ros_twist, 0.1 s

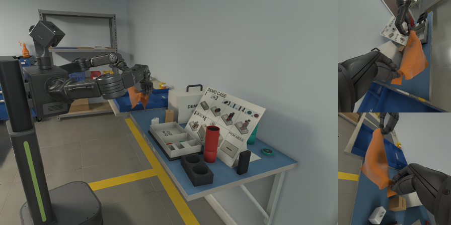R 520 -241 1003, 9 7 -99, 75 65 12, 0, tips 14 36 104, 17 50 104, 4 44 106, -11 42 103, -23 43 92. L 553 -13 1029, 7 -16 -98, -42 89 -18, 0, tips 13 -35 105, 17 -47 105, 4 -45 107, -10 -40 103, -23 -41 92. Base. Camera -160 -1262 1357, 61 71 -36, 77 -64 3

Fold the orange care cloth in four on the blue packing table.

right_twist: {linear: {x: -0.018, y: -0.010, z: 0.054}, angular: {x: 0.06, y: -0.05, z: -0.23}}
right_gripper: {position: 0.000}
right_thumb: {thumb_x: 0.000, thumb_y: 0.000, thumb_z: 0.000}
right_index: {index_x: 0.000, index_y: 0.000, index_z: 0.000}
right_middle: {middle_x: 0.000, middle_y: 0.000, middle_z: 0.000}
right_ring: {ring_x: 0.000, ring_y: 0.000, ring_z: 0.000}
right_little: {little_x: 0.000, little_y: 0.000, little_z: 0.000}
left_twist: {linear: {x: 0.010, y: 0.031, z: 0.007}, angular: {x: -0.01, y: 0.00, z: -0.13}}
left_gripper: {position: 0.000}
left_thumb: {thumb_x: 0.000, thumb_y: 0.000, thumb_z: 0.000}
left_index: {index_x: 0.000, index_y: 0.000, index_z: 0.000}
left_middle: {middle_x: 0.000, middle_y: 0.000, middle_z: 0.000}
left_ring: {ring_x: 0.000, ring_y: 0.000, ring_z: 0.000}
left_little: {little_x: 0.000, little_y: 0.000, little_z: 0.000}
cmd_vel: {linear: {x: 0.000, y: 0.000}, angular: {z: 0.00}}
